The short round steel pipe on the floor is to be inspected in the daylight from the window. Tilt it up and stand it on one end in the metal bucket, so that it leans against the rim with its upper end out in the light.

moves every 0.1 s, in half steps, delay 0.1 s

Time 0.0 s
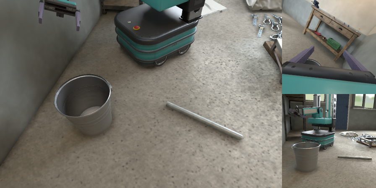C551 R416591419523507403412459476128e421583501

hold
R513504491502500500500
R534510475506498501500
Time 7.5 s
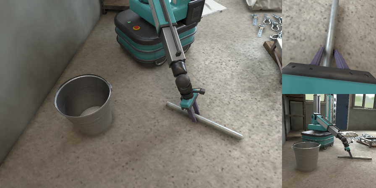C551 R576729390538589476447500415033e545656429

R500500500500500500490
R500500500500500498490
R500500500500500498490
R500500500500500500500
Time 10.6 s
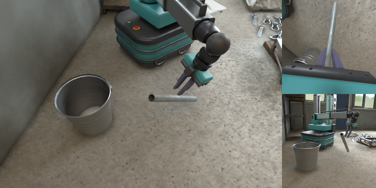C551 R535649378465593507548525416023e554585397

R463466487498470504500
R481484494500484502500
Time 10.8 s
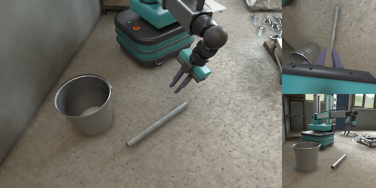C551 R531645376463593502558525422013e552582399

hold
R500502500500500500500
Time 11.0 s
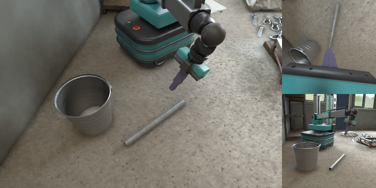C551 R530645376462593501560525424000e551582399

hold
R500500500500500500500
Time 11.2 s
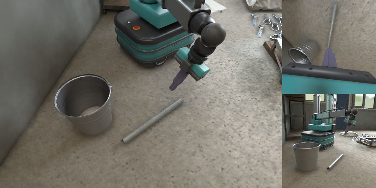C551 R530645376463593501559525424000e551582399

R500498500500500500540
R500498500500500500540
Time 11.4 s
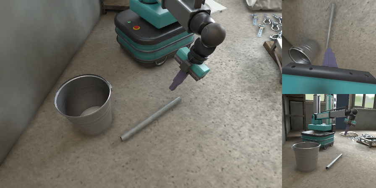C551 R530645376462593501559525424000e551582399

R500500500500500500540
R500500500500500500540
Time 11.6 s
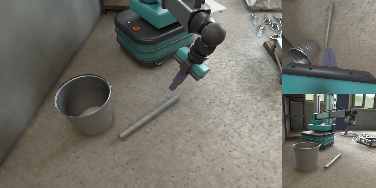C551 R530645376463593501559525424021e551582399

R500500500500500500540
R500500500500500500540
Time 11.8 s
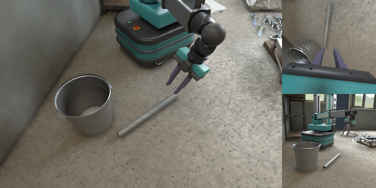C551 R530645376462593501559525424061e551582399

R500500500500500500540
R500500500500500500524
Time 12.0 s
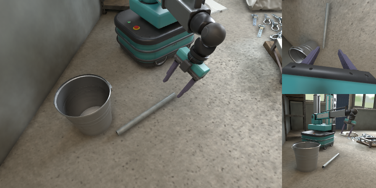C551 R530645376462593501559525424101e551582399

hold
hold
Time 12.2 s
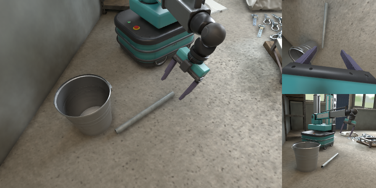C551 R530645376462593501559525424104e551582399

hold
hold
